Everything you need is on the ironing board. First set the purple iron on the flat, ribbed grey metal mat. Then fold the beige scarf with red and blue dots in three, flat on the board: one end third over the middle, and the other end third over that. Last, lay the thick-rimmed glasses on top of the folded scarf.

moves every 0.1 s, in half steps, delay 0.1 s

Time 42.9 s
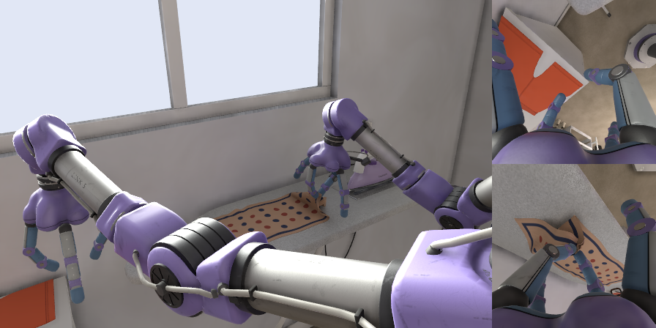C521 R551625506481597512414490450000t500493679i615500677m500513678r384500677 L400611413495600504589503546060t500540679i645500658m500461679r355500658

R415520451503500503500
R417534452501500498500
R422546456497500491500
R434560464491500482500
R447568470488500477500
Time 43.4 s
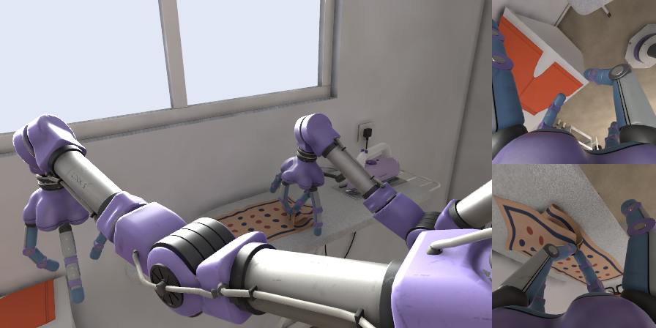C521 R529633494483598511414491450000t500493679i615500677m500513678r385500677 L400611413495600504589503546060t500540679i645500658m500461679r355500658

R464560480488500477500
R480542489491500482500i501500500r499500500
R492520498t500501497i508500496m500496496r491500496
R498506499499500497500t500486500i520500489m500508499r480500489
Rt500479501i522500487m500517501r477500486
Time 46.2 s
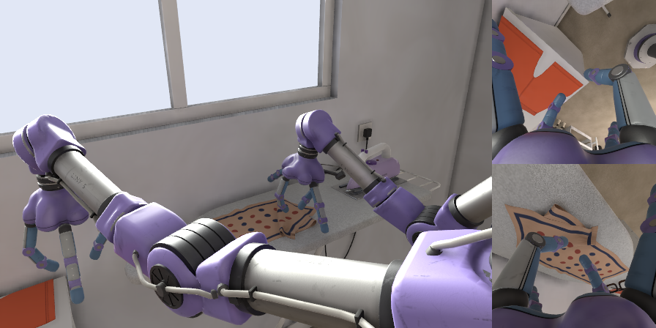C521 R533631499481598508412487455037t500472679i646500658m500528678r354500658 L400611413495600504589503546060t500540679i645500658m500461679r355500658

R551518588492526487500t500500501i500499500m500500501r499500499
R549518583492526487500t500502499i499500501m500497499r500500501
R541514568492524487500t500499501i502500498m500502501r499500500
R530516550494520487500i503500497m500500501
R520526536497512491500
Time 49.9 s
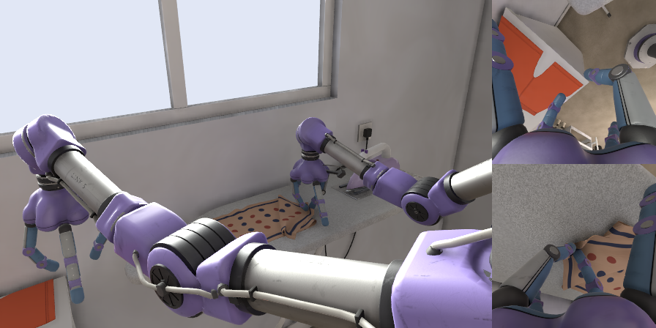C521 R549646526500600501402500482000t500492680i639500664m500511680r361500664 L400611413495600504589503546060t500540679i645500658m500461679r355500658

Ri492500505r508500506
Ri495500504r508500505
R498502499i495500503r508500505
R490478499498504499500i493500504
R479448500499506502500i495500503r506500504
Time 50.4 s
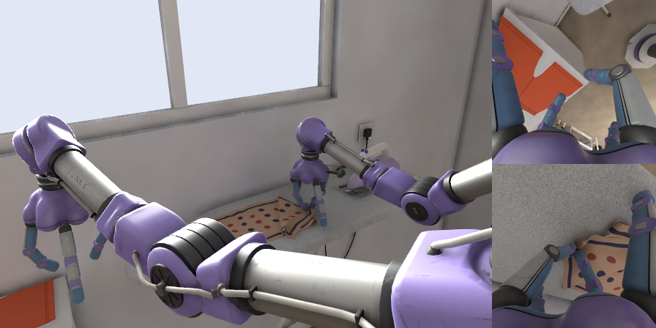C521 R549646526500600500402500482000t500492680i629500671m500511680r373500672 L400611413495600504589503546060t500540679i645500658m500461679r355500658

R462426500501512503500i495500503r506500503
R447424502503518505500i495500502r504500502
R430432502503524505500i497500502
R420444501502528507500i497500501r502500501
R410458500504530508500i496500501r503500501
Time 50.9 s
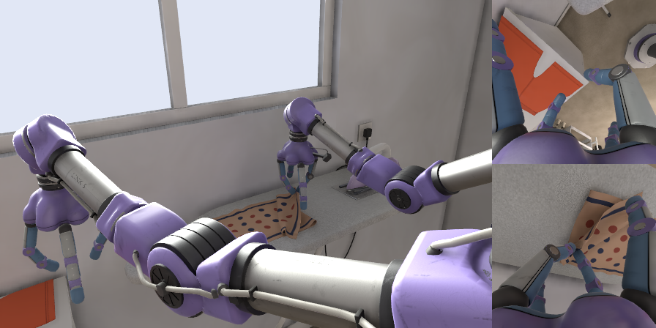C521 R535628526496600502400496498000t500492680i622500675m500511680r379500675 L400611413495600504589503546060t500540679i645500658m500461679r355500658

R407472501506530508500i498500501
R403488500506530508500i497500501r503500501
R403502500505532510500i497500501r503500501
R405520501505532510500i497500501
R410536500505530510500i498500501
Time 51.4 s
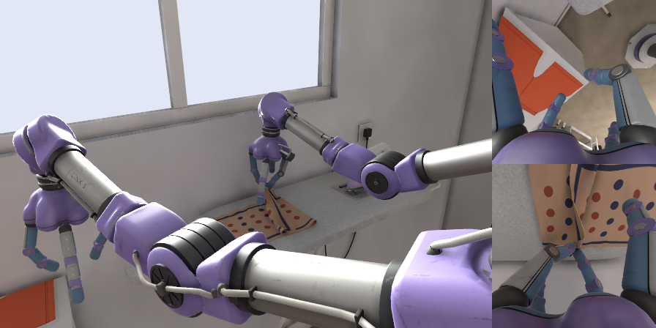C521 R510624526490599507404489527000t500492680i616500677m500511680r383500677 L400611413495600504589503546060t500540679i645500658m500461679r355500658

R420556499506526508500
R437570500506522508500
R458570501504514506500
R474558502503508503500m500485491
R489534503t500498498i508500496m500498496r492500496
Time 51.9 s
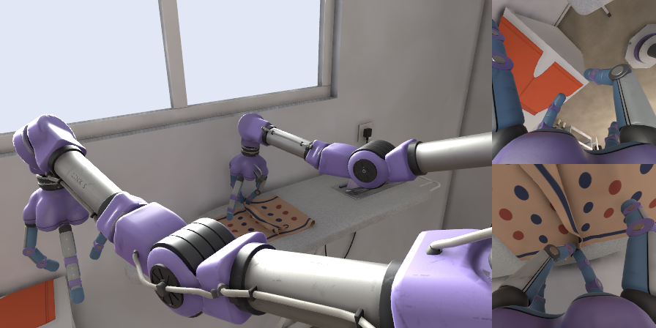C521 R493639526487599511412484544000t500492680i615500677m500511680r384500677 L400611413495600504589503546060t500540679i645500658m500461679r355500658

R497514501t500475501i519500490m500524500r480500489
R502504501501500503500t500458500i522500487m500535500r478500486
Rt500461500i523500484m500540501
Rt500478498m500527500r486500489
Rt500491498i509500492
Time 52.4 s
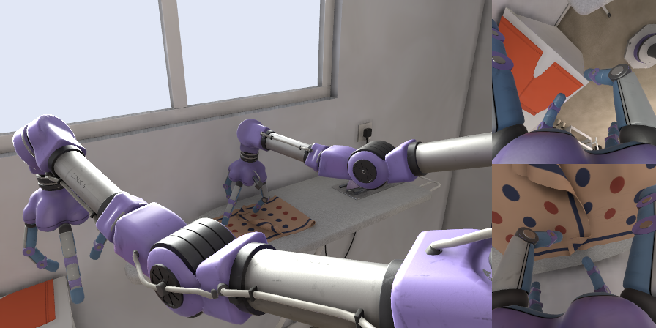C521 R492642526486598512413482545071t500452680i640500663m500543680r363500664 L400611413495600504589503546060t500540679i645500658m500461679r355500658

Rr493500495
R500500500r497500498
Ri504500496
Ri505500496
hold
hold
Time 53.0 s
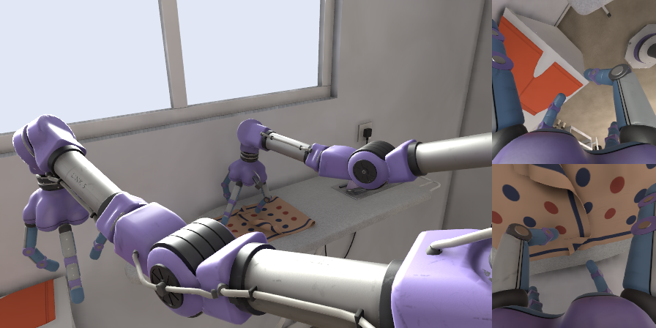C521 R492642526486598512413482545085t500447679i643500661m500552679r354500657 L400611413495600504589503546060t500540679i645500658m500461679r355500658

Ri501500499
hold
hold
R503496499
R514472488495502496500
R529452476490508491500
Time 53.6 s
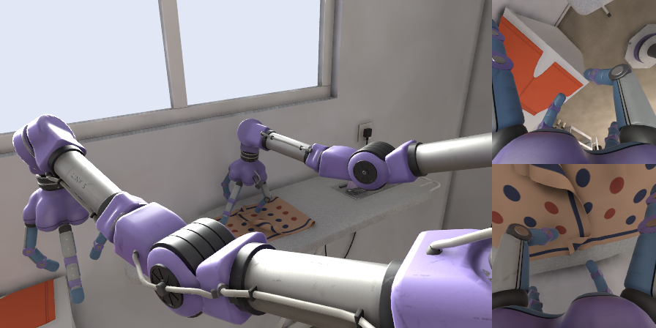C521 R492641526487598512413483545085t500447679i646500658m500552679r354500657 L400611413495600504589503546060t500540679i645500658m500461679r355500658

R538460473490518491500
R546482475490528492500
R562498472488534492500
R576502466490538492500
R583504464490538492500
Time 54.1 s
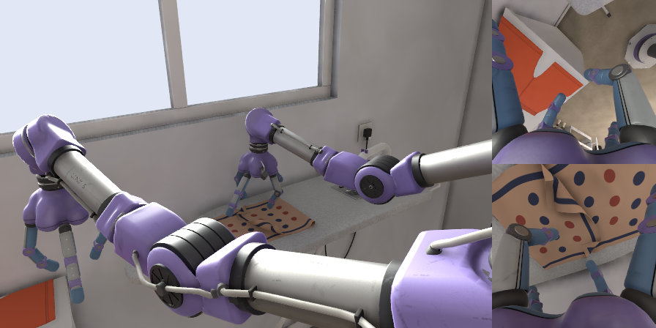C521 R505634518495600505424493565085t500447679i646500658m500552679r354500657 L400611413495600504589503546060t500540679i645500658m500461679r355500658

R583504466490536492500
R565502475492528493500
R544504481494520494500
R522502490
hold
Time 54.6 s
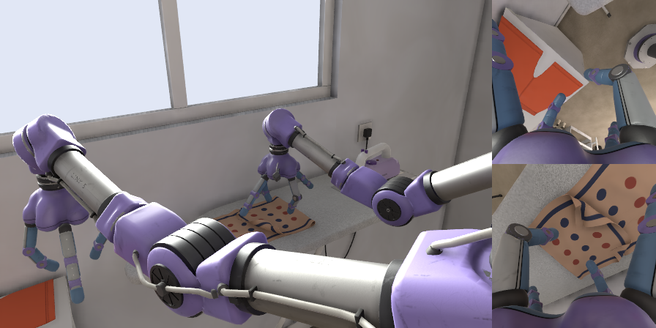C521 R522635511500600501443499582085t500447679i646500658m500552679r354500657 L400611413495600505589503546060t500540679i645500658m500461679r355500658

R502500501
hold
R497502503t500495500m500506499
R479506518t500483500m500518499
R462512534t500472500m500529500
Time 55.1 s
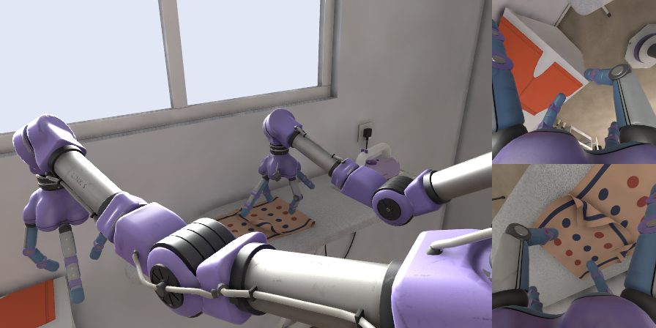C521 R522635511501600500443501582090t500445679i646500658m500555679r354500657 L400611413495600504589503546060t500540679i645500658m500461679r355500658

R456512538
R464510533
R479504518
hold
R497500501
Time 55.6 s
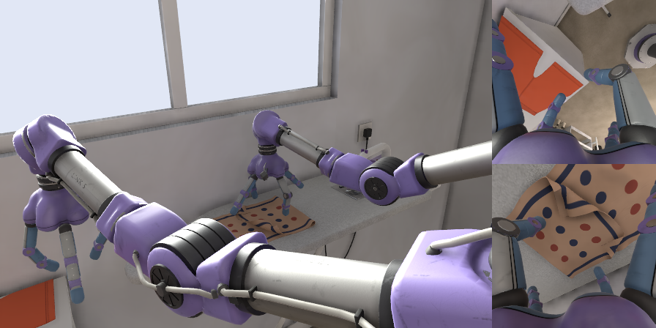C521 R514638519501600499443501582143t500419679i646500658m500581679r354500657 L400611413495600504589503546060t500540679i645500658m500461679r355500658

hold
hold
hold
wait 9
R500504500
R497522497
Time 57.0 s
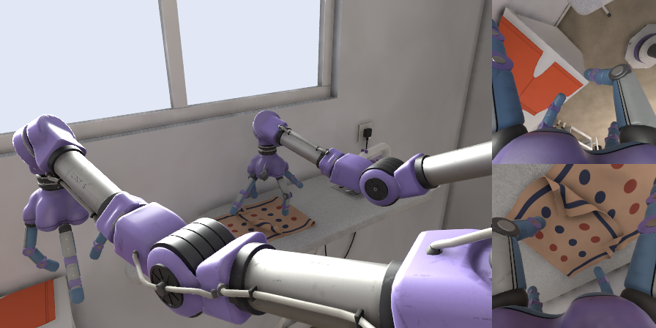C521 R513638519501600500443500582143t500419679i646500658m500582679r354500657 L400611413495600504589503546060t500540679i645500658m500461679r355500658

R493540496
R486542491
R480530489
R473516485
R468504481500502500500
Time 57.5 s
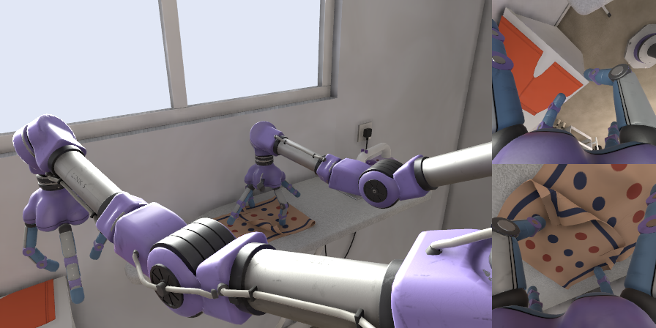C521 R510646517501600500443501582143t500419679i646500658m500582679r354500657 L400611413495600504589503546060t500540679i645500658m500461679r355500658

R464500480
R464500480
R464500480
R464500480
R466500481
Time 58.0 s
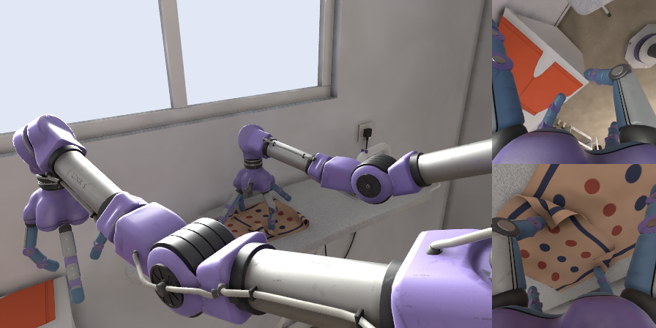C521 R501646512501600500444501583143t500419679i646500658m499582679r354500657 L400611413495600504589503546060t500540679i645500658m500461679r355500658

R466500481
R465496478501498503500
R463494479
R463494479501500503500
R463488479501500503500
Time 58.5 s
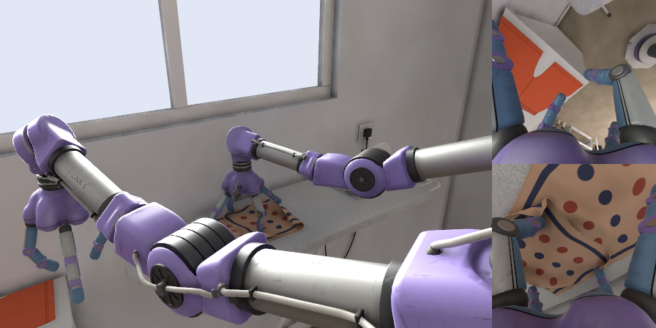C521 R491646506500600500443500582143t500419679i646500658m500582679r354500657 L400611413495600504589503546060t500540679i645500658m500461679r355500658

R464474480503492503500
R466460481503484503500
R470454484501480503500
R475458486500480500500t500508500m500495500
R484476484500482500500t500514500m500489500
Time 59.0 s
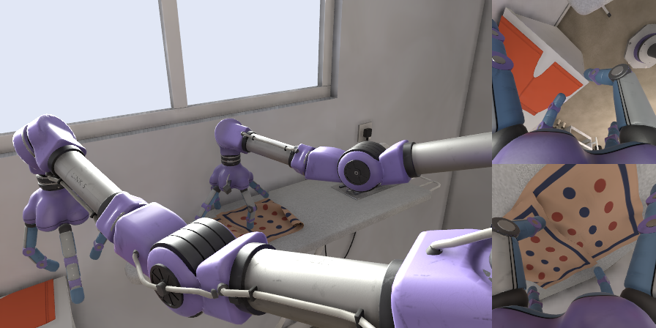C521 R482637501498600502434497575143t500419679i646500658m500582679r354500657 L400611413495600504589503546060t500540679i645500658m500461679r355500658

R492490485500482500500m500489500
R497502482498482499500t500508500m500489500
R495502482498482499500t500510500m500488500
R496502480498480499500t500511500m500488500
R496500480498480499500t500511500m500488500
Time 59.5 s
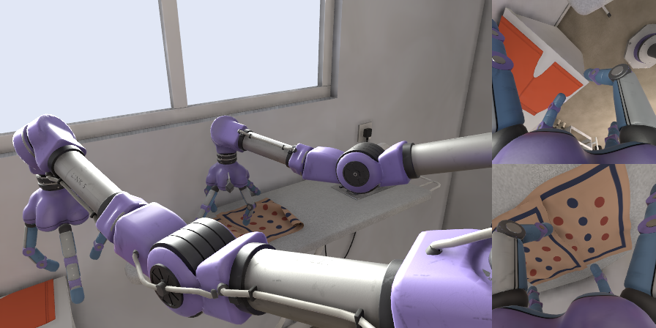C521 R480635497498600501422498563110t500436679i646500658m500566679r354500657 L400611413495600504589503546060t500540679i645500658m500461679r355500658

R498502480498480499500t500512500m500488500
R496502480498480499500t500512500m500487500
R496502480498480499500t500512500m500487500
R496500480500482500500t500512500m500487500
R496500480500482500500t500512500m500487500
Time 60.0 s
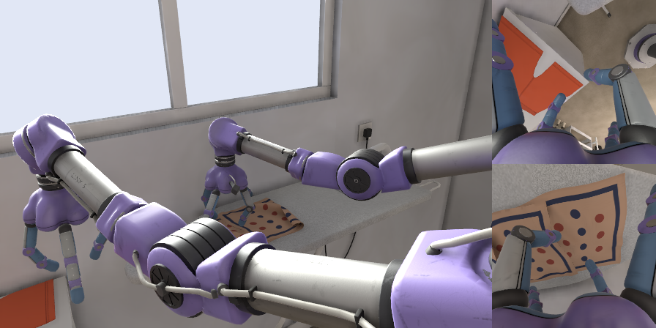C521 R479635491498600499412499547073t500455679i646500658m500548679r354500657 L400611413495600504589503546060t500540679i645500658m500461679r355500658

R496502480498480499500t500512500m500487500
R496500480498480499500t500511500m500487499
R496502480498480499500t500503499i499500501m500495498
R496502480498480499500t500506497i496500503m500491496r503500503
R496502480498480499500t500501500i500499500m500498500r501500500
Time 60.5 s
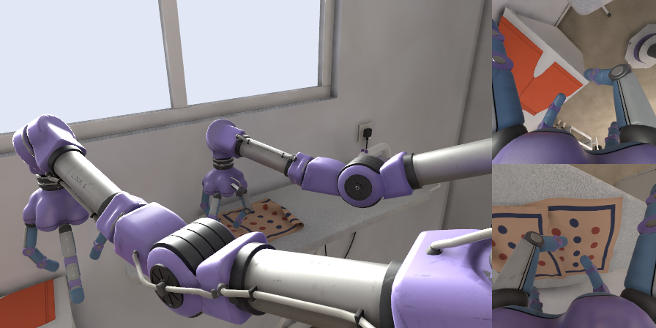C521 R478636486498600498405499530043t500469678i646500658m500532678r354500658 L400611413495600504589503546060t500540679i645500658m500461679r355500658

R496500480498480499500t500504499i499500501m500495499r501500501
R496500480500480500500t500505499i493500505m500493498r505500504
R496500480500480500500t500500501i501500499m500500501r498500498
R496502480498482499500t500499500i501500499m500500501r500500499
R498502480499482497500t500496502i506500495m500505503r496500497
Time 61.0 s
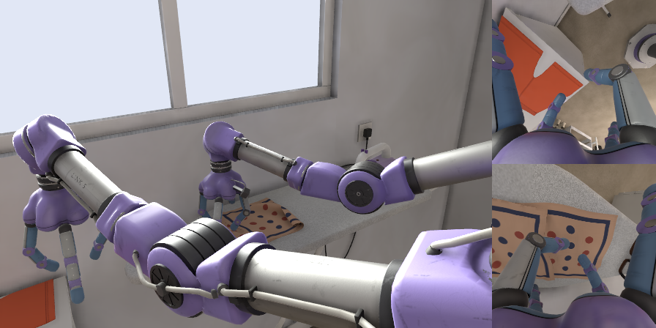C521 R477636480499600497401499511033t500473678i641500661m500526677r357500660 L400611413495600504589503546060t500540679i645500658m500461679r355500658

R498502480499480497500t500499501m500502501
R496500480498480499500
R494500479498480499500
R496502480498480499500
R496502480500480500500
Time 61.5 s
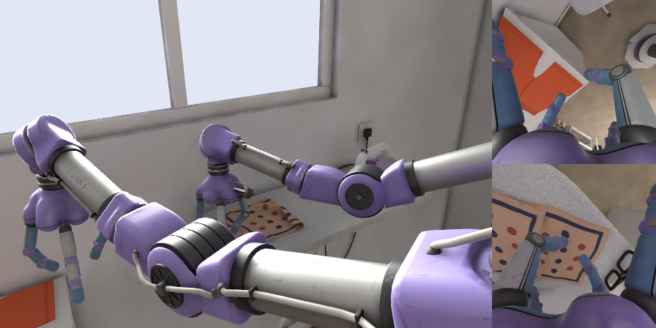C521 R476636475501600496400501493038t500472679i646500658m500529679r354500658 L400611413495600504589503546060t500540679i645500658m500461679r355500658

R495500482500480500500
R496500480498480499500
R496502480498480499500
R496502480498480499500
R497500484498480499500
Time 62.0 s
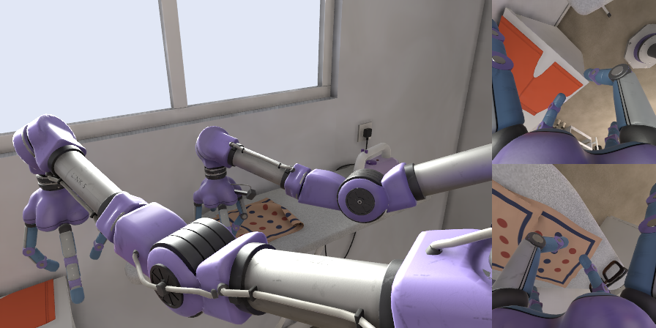C521 R475636470502600495403501474038t500472679i646500658m500529679r354500658 L400611413495600504589503546060t500540679i645500658m500461679r355500658

R497500489498482499500
R500502494500490500500
R499500497
R500500500
hold
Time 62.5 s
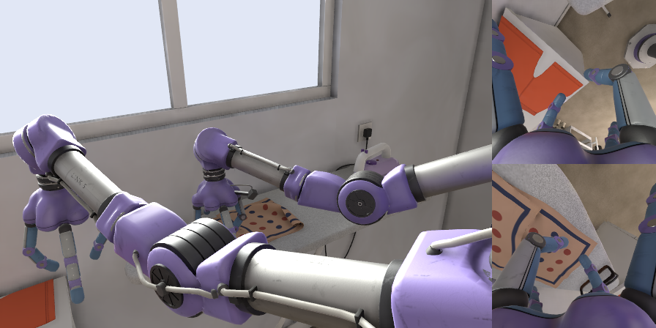C521 R475636467502600495406500465038t500472679i646500658m500529679r354500658 L400611413495600504589503546060t500540679i645500658m500461679r355500658

R500500500500498500500
R499500497498492499500
R498502493498484499500
R500502494500480500500
R499504491500482500500
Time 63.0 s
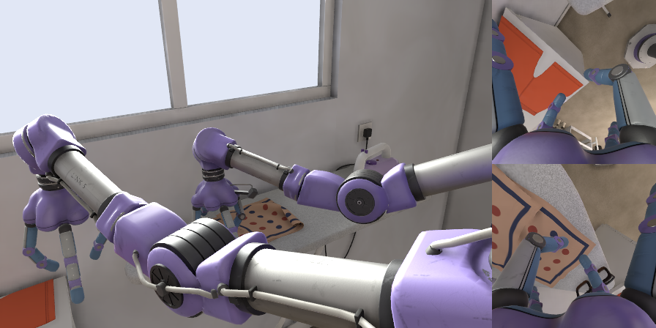C521 R475637467503600494410500457038t500472679i646500658m500529679r354500658 L400611413495600504589503546060t500540679i645500658m500461679r355500658

R497516482500488500500
R494532473
R497544478
R499544491
R501528498
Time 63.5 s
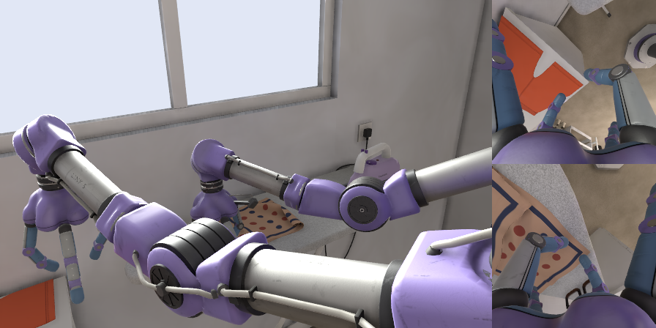C521 R474644462504600495413501451038t500472679i646500658m500529679r354500658 L400611413495600504589503546060t500540679i645500658m500461679r355500658

R500510500
hold
hold
R503466503t500493500m500506500
R511436512m500507500
R533442542
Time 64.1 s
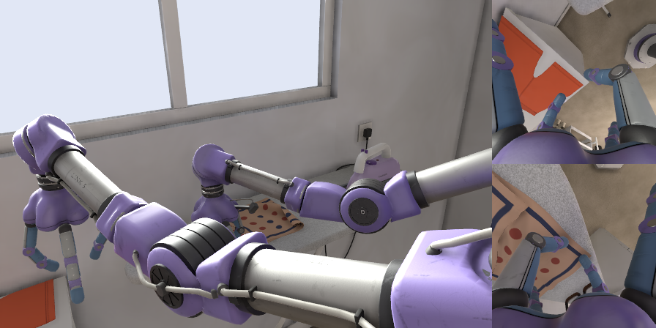C521 R474644462504600495413500451039t500471679i646500658m500530679r354500658 L400611413495600504589503546060t500540679i645500658m500461679r355500658

R557470569500500500500
R573490585t500499500
R577496586502500501500
R575498587
R575500587502500501500
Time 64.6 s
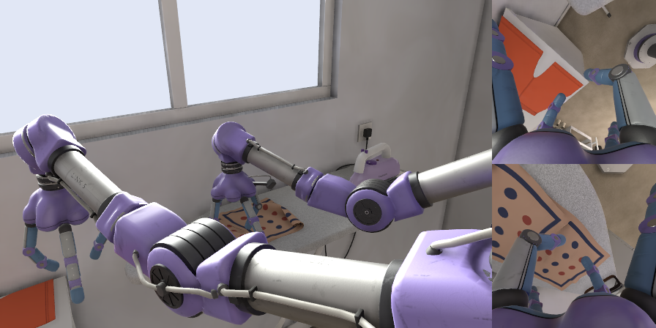C521 R489635479502600496413500451051t500464679i646500658m500536679r354500658 L400611413495600505589503546060t500540679i645500658m500461679r355500658

R575500587502500501500
R575500587502500501500
R575500587502500501500
R575500585504500501500
R572500582
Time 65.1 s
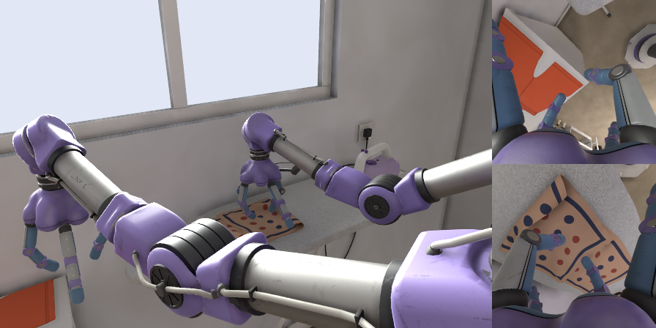C521 R509635503501600497413500451052t500464679i646500658m500536679r354500658 L400611413495600505589503546060t500540679i645500658m500461679r355500658

R566500574
R549500556502500501500
R529498535
R512498514
hold
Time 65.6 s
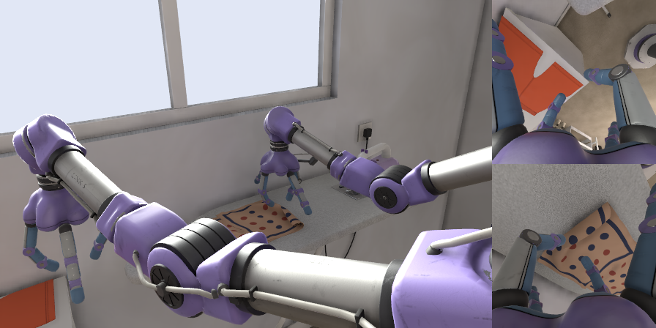C521 R523635519500600499413500450052t500464679i646500658m500536679r354500658 L400611413495600505589503546060t500540679i645500658m500461679r355500658

hold
hold
R501520511t500501500
R501540521t500504498i498500502m500495498r502500501
R503546518t500501500i500500499m500500501r500500499
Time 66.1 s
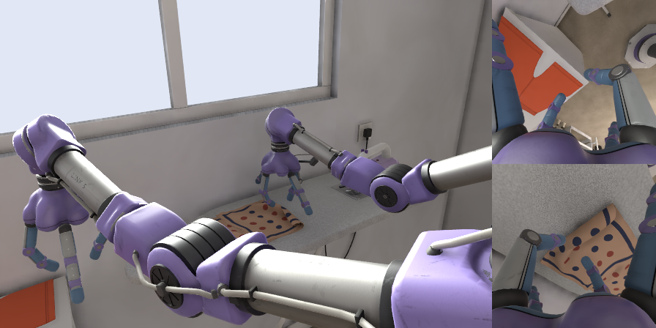C521 R524638521501600499413500451051t500465679i646500658m500536679r354500658 L400611413495600504589503546060t500540679i645500658m500461679r355500658

R502538507t500503499i499500501m500496499r501500501
R500524500t500504499i496500504m500493498r505500504
R500510500t500499500i501500499m500501500r499500500
Rt500498501i501500499m500502501
Rt500502502m500499502
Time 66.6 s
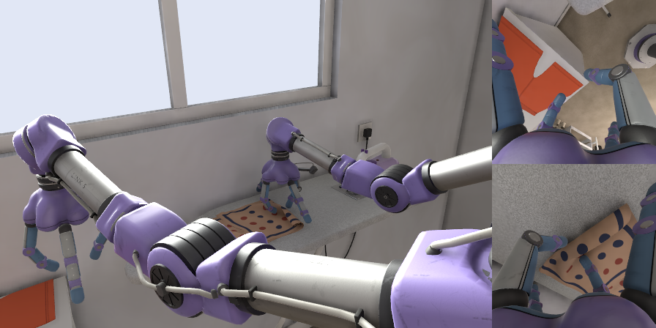C521 R524645523501600499413500450043t500468678i642500661m500531677r356500660 L400611413495600504589503546060t500540679i645500658m500461679r355500658

Rt500503501m500497501r499500499
Rt500505500m500495500
Rt500506500m500495500
Rm500495500
Rt500505500m500495500
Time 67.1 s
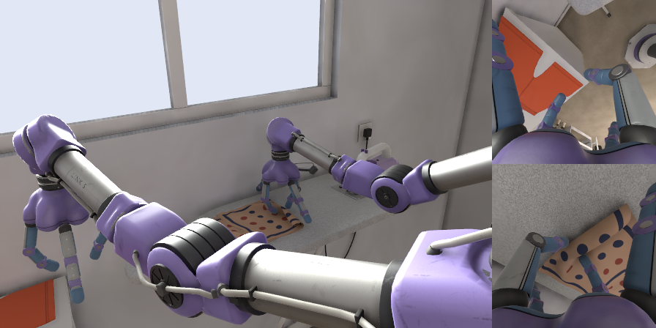C521 R524645523500600499413500451035t500473679i643500660m500528679r356500659 L400611413495600504589503546060t500540679i645500658m500461679r355500658

Rt500506500m500494500
Rt500506500m500495500
Rt500505500m500494500
Rt500506500m500494500
Rt500506500m500494500
